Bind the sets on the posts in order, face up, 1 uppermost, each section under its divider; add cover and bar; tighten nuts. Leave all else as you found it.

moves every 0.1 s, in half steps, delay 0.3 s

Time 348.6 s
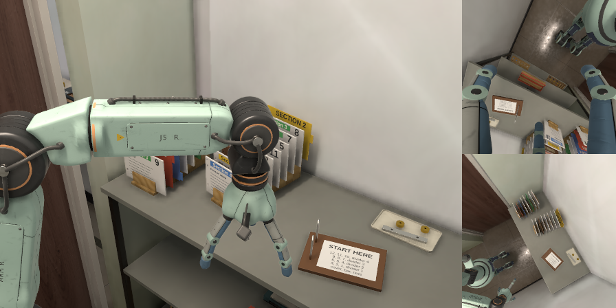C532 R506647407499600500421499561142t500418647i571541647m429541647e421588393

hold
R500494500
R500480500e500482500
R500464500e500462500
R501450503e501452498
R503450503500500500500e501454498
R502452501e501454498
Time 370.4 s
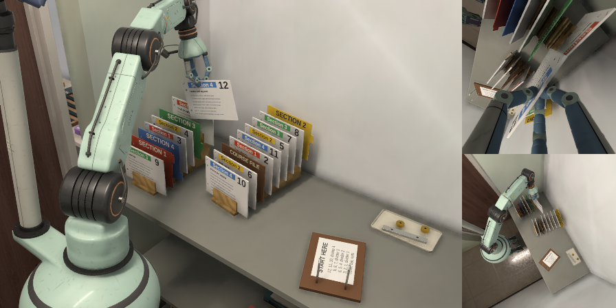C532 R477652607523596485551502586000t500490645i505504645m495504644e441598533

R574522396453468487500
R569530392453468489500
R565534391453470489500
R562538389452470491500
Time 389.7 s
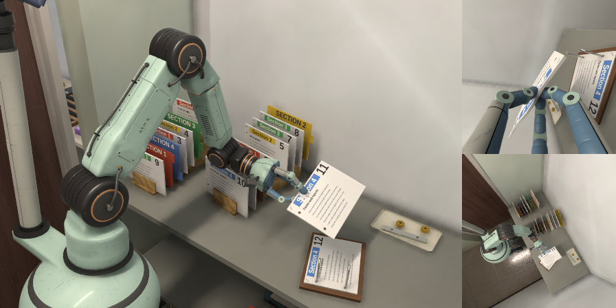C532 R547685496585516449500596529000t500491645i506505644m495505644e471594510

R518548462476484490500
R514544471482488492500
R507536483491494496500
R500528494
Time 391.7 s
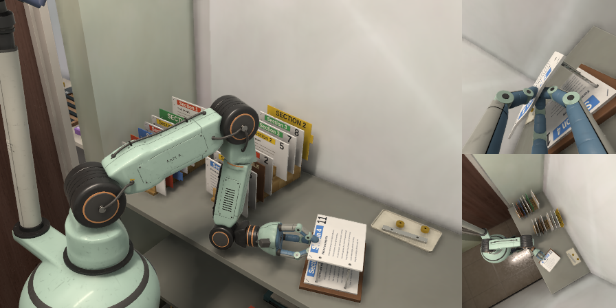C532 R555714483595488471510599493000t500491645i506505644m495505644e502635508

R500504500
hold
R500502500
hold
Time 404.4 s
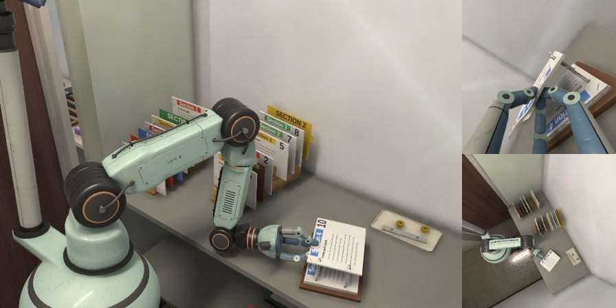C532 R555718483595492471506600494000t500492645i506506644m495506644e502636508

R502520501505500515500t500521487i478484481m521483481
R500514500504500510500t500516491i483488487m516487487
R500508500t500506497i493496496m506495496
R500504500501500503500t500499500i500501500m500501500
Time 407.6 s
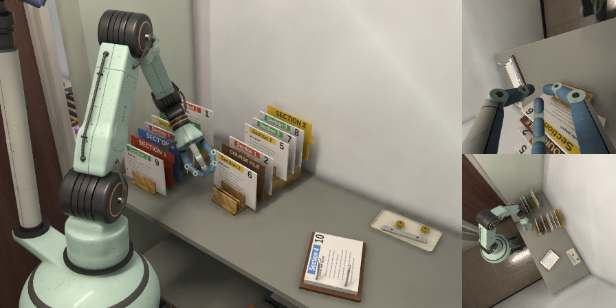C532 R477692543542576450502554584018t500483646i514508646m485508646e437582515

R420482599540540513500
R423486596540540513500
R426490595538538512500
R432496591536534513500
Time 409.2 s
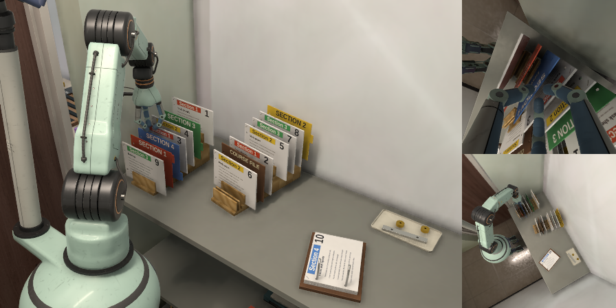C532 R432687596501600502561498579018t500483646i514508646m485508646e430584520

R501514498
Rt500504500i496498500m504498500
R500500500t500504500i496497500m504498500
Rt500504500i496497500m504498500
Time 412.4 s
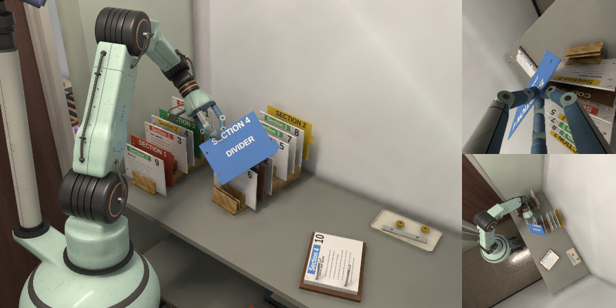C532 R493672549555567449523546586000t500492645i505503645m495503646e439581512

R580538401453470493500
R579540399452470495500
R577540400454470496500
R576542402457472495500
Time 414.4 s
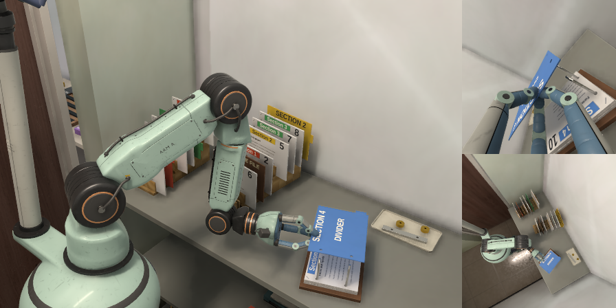C532 R553704479595500470500600500000t500492645i505504646m494503646e496618504

R505526513507500499500
R505530513509500499500
R503528508507500499500
R501524503504500500500
R502520501
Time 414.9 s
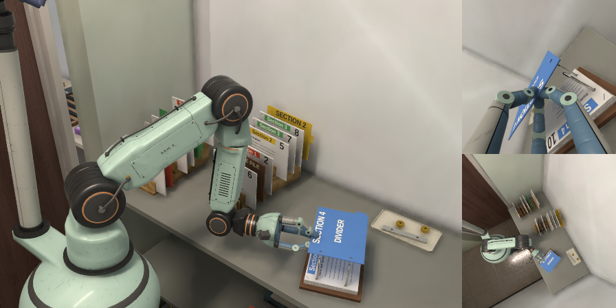C532 R554708481595500470501600504000t500492646i505503646m494503646e497622506

R500514500
R500508500
R500504500
R498506499
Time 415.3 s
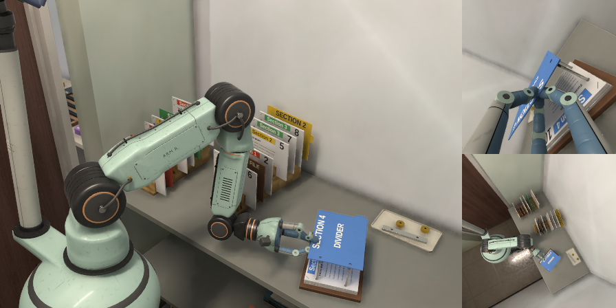C532 R554712482595501470501600506000t500492646i505503646m494503646e499626507

R500506500
R500506500
hold
hold
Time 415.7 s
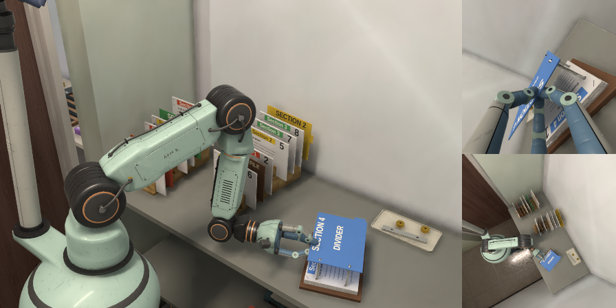C532 R554714481595501470501600506000t500491646i505503646m494503646e499627507

hold
R500506500501500503500
R500514500502500505500
R500522500504500510500
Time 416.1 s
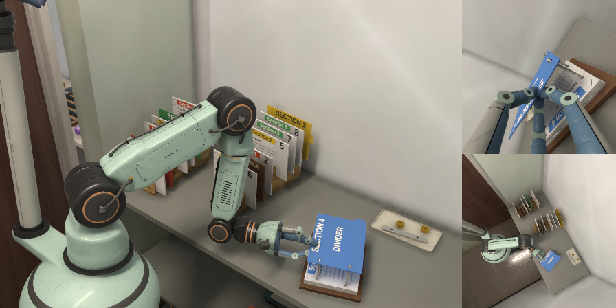C532 R554715481595501470501600506000t500491646i505503646m494503646e499628507

R500526500505500515500
R500524500506500518500
R502524501506500518500
R502520501504500512500
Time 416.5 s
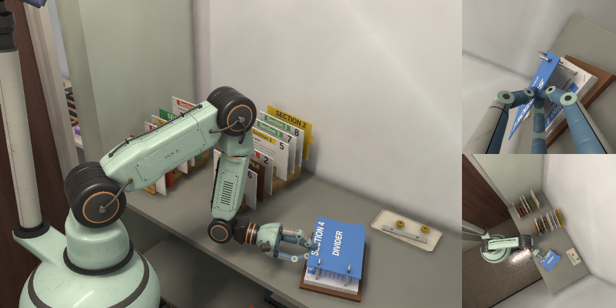C532 R554719481595508470494599509000t500491646i505503646m494503646e499628507

R500514500502500510500t500516491i480488485m520488485
Rt500506498i493496496m507496496
Rt500499500i501500500m499500500
Rt500497500i503501500m498501500
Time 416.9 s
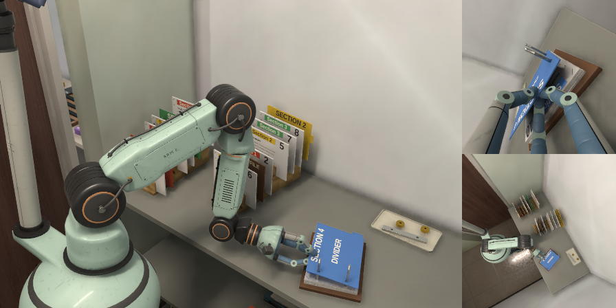C532 R554724482594518470485598511000t500491646i505503646m494503646e499626506

Rt500495499i504502499m496502499
Rt500493500i507503500m494504500
Rt500494500i507503501m494503500
Rt500498501
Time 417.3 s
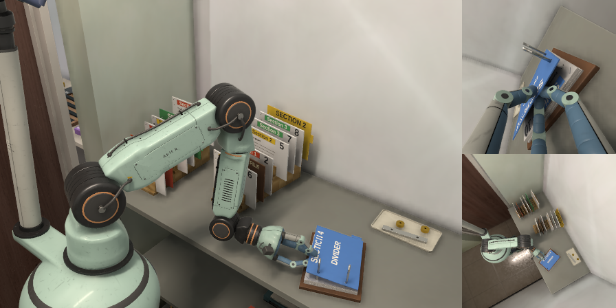C532 R554724481593520470483598512005t500487646i507505646m492505646e499625506

R497500501
R490500504t500501500m499501500
R477500508
R463492511
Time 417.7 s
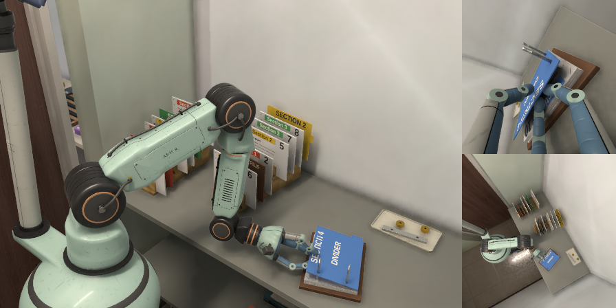C532 R554724481593520470483598512017t500482647i514508646m486508646e499625506

R452484517502502501500
R446480525506506502500
R441474532512510503500
R437470536517518505500
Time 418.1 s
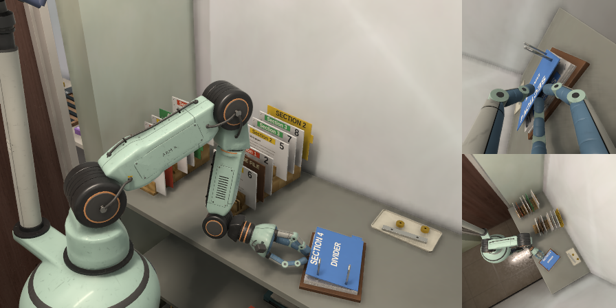C532 R546723484593520470483598513017t500483646i514508647m486509646e495624511

R434466544521522507500
R431464551525526508500
R429462555528530510500
R427460560532534511500
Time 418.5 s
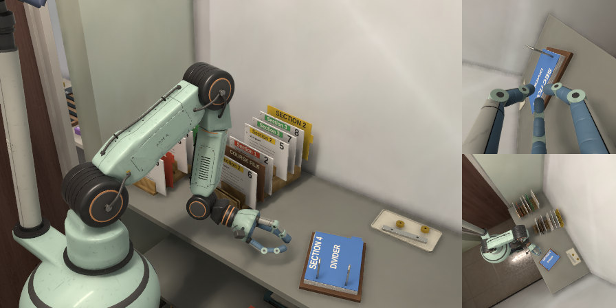C532 R532716492589527463482595526017t500483646i514508647m486509646e481613520

R422458567534538512500
R418458572537538511500
R417458574538538512500
R416460576540540514500
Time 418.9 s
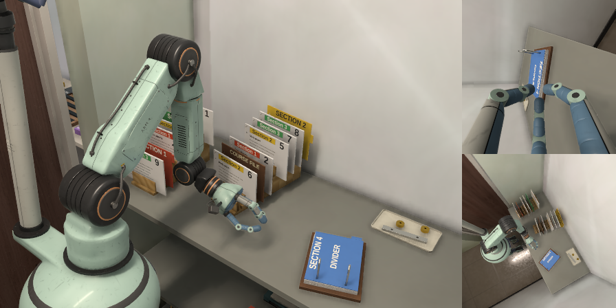C532 R518709502577541452484586548017t500483646i514508647m486509646e465599522

R414462577540540514500
R412462580540538514500
R410464581538538514500
R409466583538540514500
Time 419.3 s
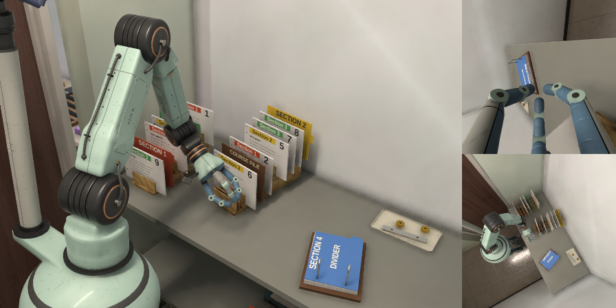C532 R496700519555565448496565576017t500483646i514508647m486509646e446583514

R408470585540540514500
R406474584540540514500
R404478584540538514500
R404484585540538514500
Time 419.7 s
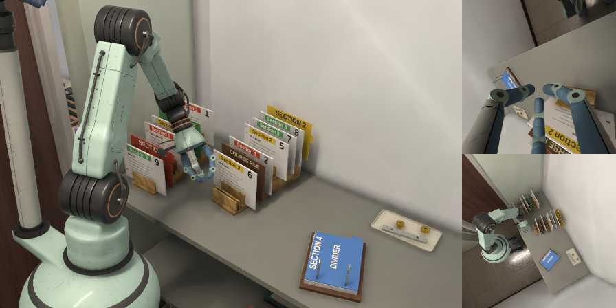C532 R475693537534583456515541590017t500483646i514508647m486509646e438578508

R404488584538536514500
R404494584535534515500
R404498585533532514500
R404502585530528512500
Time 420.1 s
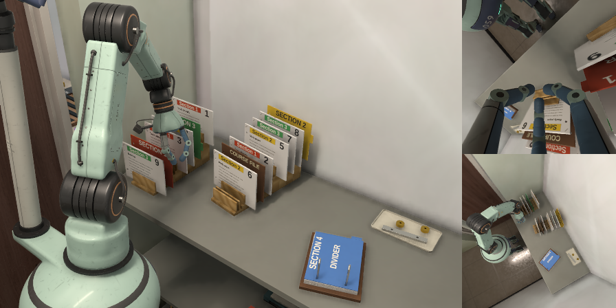C532 R453690556516595475538518591017t500483646i514508647m486509646e433576505

R408508581526524511500
R423510570522518509500
R443508554517514507500
R470504531509508504500
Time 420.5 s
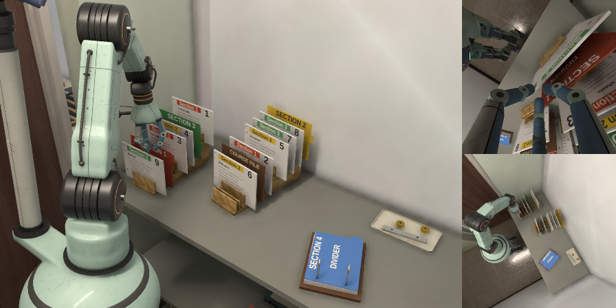C532 R433690572505600492554504584017t500483646i514508647m486509646e430576507

hold
R501500503
hold
R500504500502500501500
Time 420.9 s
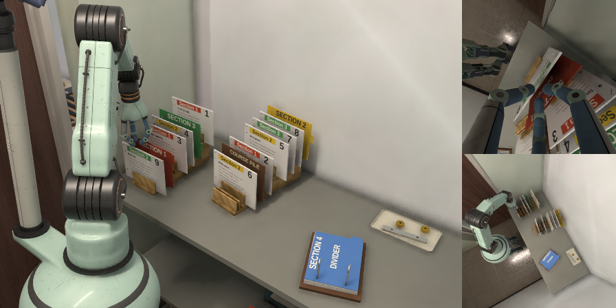C532 R423692581501600500561499579017t500483646i514508647m486509646e427578511

R497522501505502498500
R497540501507504494500
R498542499
R500532500t500505500i496498500m503498500
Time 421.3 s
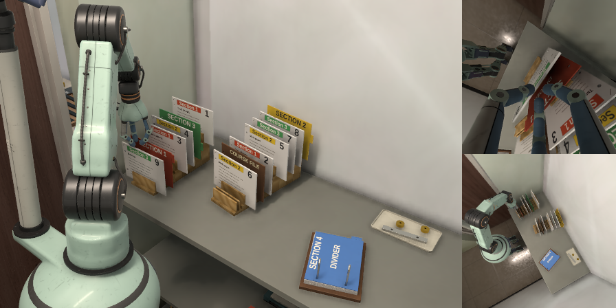C532 R423693581501600502561498579017t500483646i514508647m486509646e427578511

R502516501
Rt500505500i495497500m503498500
R500500500t500505500i495497500m504498500
Rt500499500i495497500m504498500
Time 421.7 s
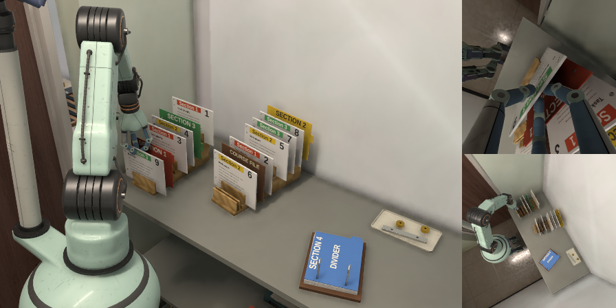C532 R423701582504600504562495578014t500486647i513507647m487508646e426580514

Rt500505497i492495495m506496496
Rt500518489i478487483m520488485
Rt500529481i469481470m529482474
R500496500t500531478i468479467m530481471
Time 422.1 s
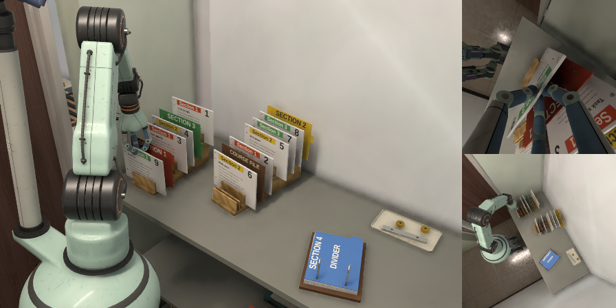C532 R423701582504600504562494578007t500488647i509505648m490506647e426580515

R498480499t500525483i474482476m523484480
R498460499t500521487i478483481m519486485
R497440497m518485485
R500428494
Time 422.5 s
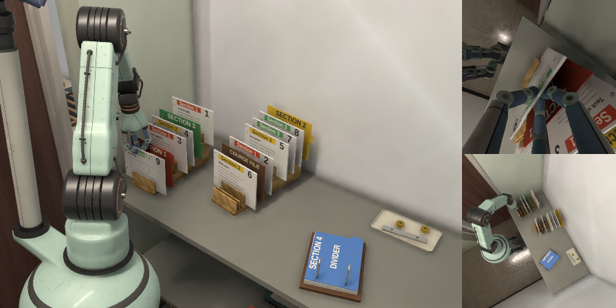C532 R423699582504600504562494578000t500491645i505505645m494505644e426580514

R518432482493494497500
R541444465483488495500t500524484i476481477m522483481
R562458450473482491500t500527481i473479473m525481477
R577466441467476491500t500529478i470477468m527480473
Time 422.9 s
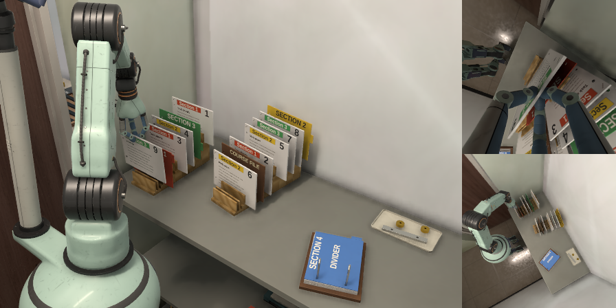C532 R423687580504600504562495578000t500491646i505505645m494505644e426576507

R589476433463474489500
R598484426458472487500
R602494423456468486500t500529479i471477469
R602500421456468486500
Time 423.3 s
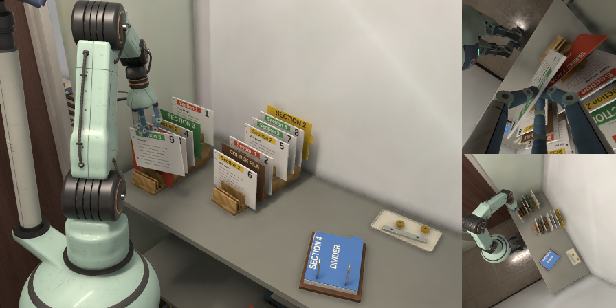C532 R440677566512598482547510588000t500491645i505505645m494505644e430574502

R603506420454468485500
R603510420454468485500m526479475
R602514421454468485500
R602518421454466485500
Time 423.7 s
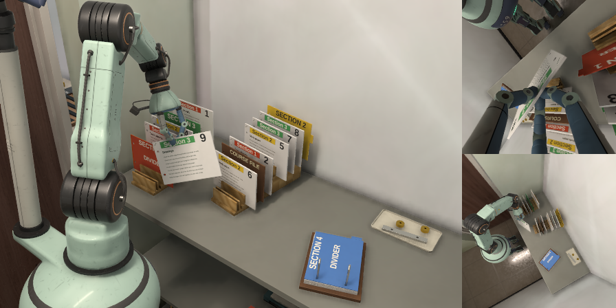C532 R463676549528586457528535589000t500491645i505505645m494505644e433575504

R602522421454466485500
R600524421456468486500
R600526421456468486500t500529478i472476469m525479475
R600528421454466485500
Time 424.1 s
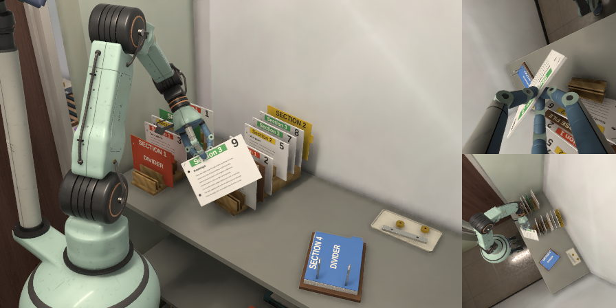C532 R483678534546568443514558580000t500491645i505505645m495505644e437577507

R600532421455466488500
R600534421455466488500
R599536420456466486500t500529479i468480467m529481470
R597538419458468487500
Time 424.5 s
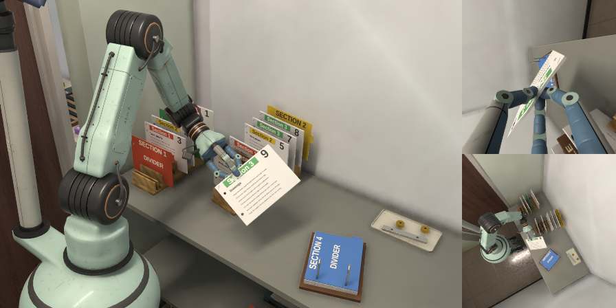C532 R506683516566541438504581559000t500491645i505505645m495505644e445582512

R597540419457468489500
R597542419457468489500
R592544426462470488500
R581546432467472491500
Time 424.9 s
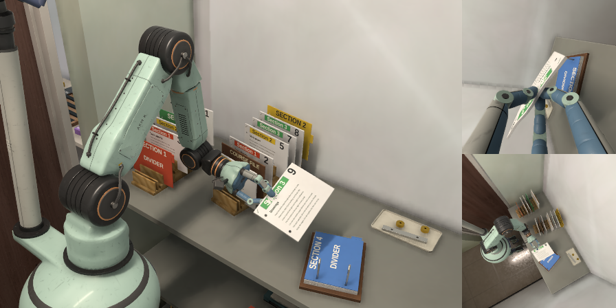C532 R532690497585512448503596526000t500491645i505505645m495505644e468597518

R565544443473478493500
R549540455478482495500
R525536476488490497500
R508532490
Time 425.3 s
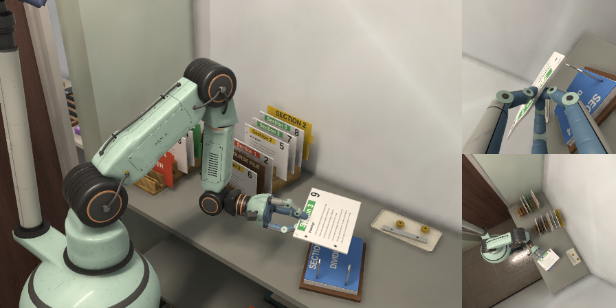C532 R550698484593494465507600502000t500491645i505505645m495505644e492615509

Rt500524484i473482475m524484478
R500506500t500520488i477484480m520486483
R500502500
hold
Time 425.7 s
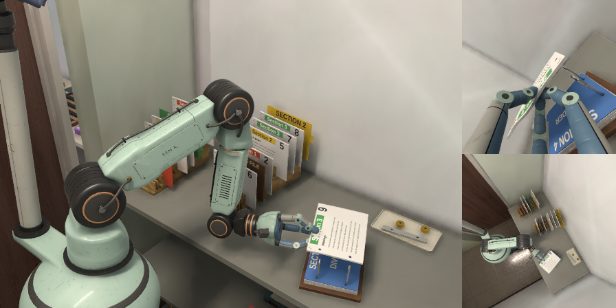C532 R554704481595491469509600497000t500491645i505505645m495505644e498623506

R500504500498500499500
R502516505496500500500
R507528509494500500500
R507532509492500499500
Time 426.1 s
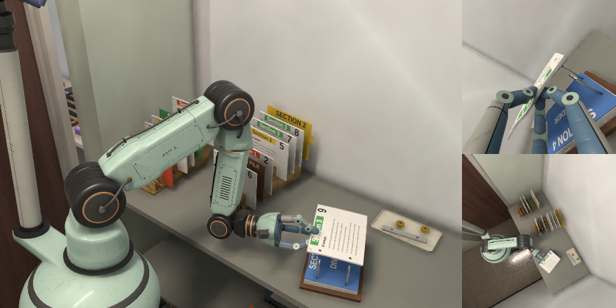C532 R554704481595491469509600497000t500490646i505505645m495505644e498624506

R504530506
R501524503498500499500
R500520500
R500514500
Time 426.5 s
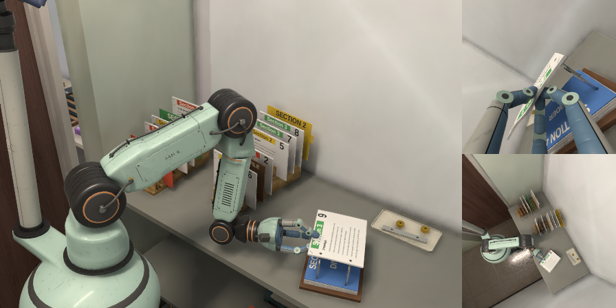C532 R555710482595489470509599492000t500490646i505505645m495505644e500630508

R500508500
R500504500
R500504500
R500506500
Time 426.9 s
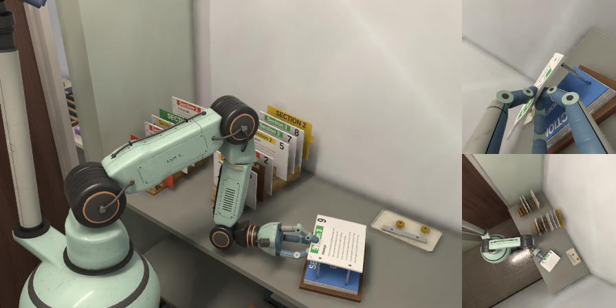C532 R555714483595488470510599492000t500490646i505505645m495505644e501635508

R500506500
R500504500
hold
hold
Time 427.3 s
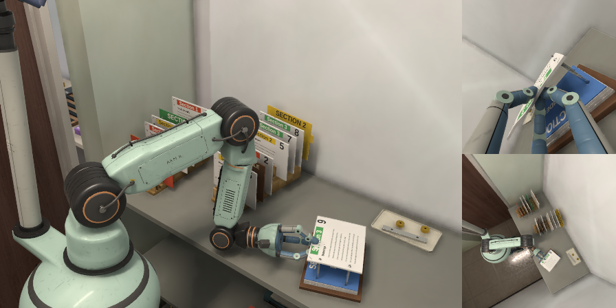C532 R555715483595488470510599492000t500490646i505505645m495505644e502636509

R500510500500500504500
R498520499502500512500
R497526501506500518500
R499528502509500521500
R500524500508500518500
